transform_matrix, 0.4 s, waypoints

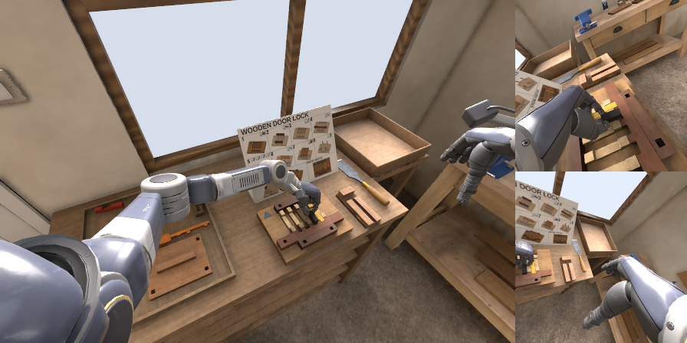R 530 -240 409, 0 0 -100, 100 0 0, 96, tips 15 -12 123, 21 106 124, 4 106 125, -13 107 122, -28 104 102. L 597 6 74, -17 -23 -96, -72 69 -4, 3, tips 15 -34 124, 15 -61 125, 6 -45 63, -10 -43 56, -22 -41 51. Base. Head 20 45. Camera 111 26 729, 66 24 -71, 34 -94 0
right matrix: 0.000 1.000 -0.002 0.530 1.000 0.000 0.000 -0.240 0.000 -0.002 -1.000 0.409; gripper: 0.096; thumb: 0.015 -0.012 0.123; index: 0.021 0.106 0.124; middle: 0.004 0.106 0.125; ring: -0.013 0.107 0.122; little: -0.028 0.104 0.102
left matrix: -0.673 -0.720 -0.170 0.597 -0.684 0.693 -0.226 0.006 0.280 -0.036 -0.959 0.074; gripper: 0.003; thumb: 0.015 -0.034 0.124; index: 0.015 -0.061 0.125; middle: 0.006 -0.045 0.063; ring: -0.010 -0.043 0.056; little: -0.022 -0.041 0.051
base: 0.000 0.000 0.000
head: 0.342 0.788

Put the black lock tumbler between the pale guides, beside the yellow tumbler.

left matrix: -0.662 -0.729 -0.171 0.597 -0.689 0.683 -0.243 0.006 0.295 -0.043 -0.955 0.064; gripper: 0.000; thumb: 0.016 -0.044 0.122; index: 0.017 -0.052 0.123; middle: 0.006 -0.044 0.063; little: -0.021 -0.041 0.052
